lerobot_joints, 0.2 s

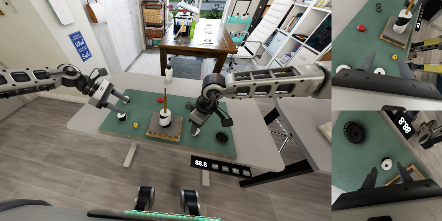R joints 94 35 -110 112 -94 73 -153, 384 -113 66, 0 0 -100, -77 64 0, 55. L joints 92 66 -110 97 -45 52 -77, 443 213 113, 5 -71 -71, -100 -7 0, 62. Torso joints 333. Base. Head 4 49. Camera 118 5 469, 65 4 -75, 7 -100 0
{"right_j1.pos": 93.8, "right_j2.pos": 34.7, "right_j3.pos": -109.8, "right_j4.pos": 112.0, "right_j5.pos": -93.7, "right_j6.pos": 72.6, "right_j7.pos": -153.0, "right_grip.pos": 50, "left_j1.pos": 91.7, "left_j2.pos": 65.8, "left_j3.pos": -109.5, "left_j4.pos": 97.3, "left_j5.pos": -45.1, "left_j6.pos": 52.5, "left_j7.pos": -77.3, "left_grip.pos": 57, "t1.pos": 332.8, "forward.pos": 0.0, "left.pos": 0.0, "turn_left.pos": 0.0, "pan.pos": 3.9, "tilt.pos": 49.0}

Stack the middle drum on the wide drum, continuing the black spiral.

{"right_j1.pos": 93.8, "right_j2.pos": 34.7, "right_j3.pos": -109.8, "right_j4.pos": 112.0, "right_j5.pos": -93.7, "right_j6.pos": 72.6, "right_j7.pos": -153.0, "right_grip.pos": 50, "left_j1.pos": 87.2, "left_j2.pos": 66.4, "left_j3.pos": -108.6, "left_j4.pos": 91.8, "left_j5.pos": -42.8, "left_j6.pos": 53.6, "left_j7.pos": -84.0, "left_grip.pos": 57, "t1.pos": 332.8, "forward.pos": -0.1, "left.pos": 0.0, "turn_left.pos": 0.0, "pan.pos": 4.0, "tilt.pos": 48.9}
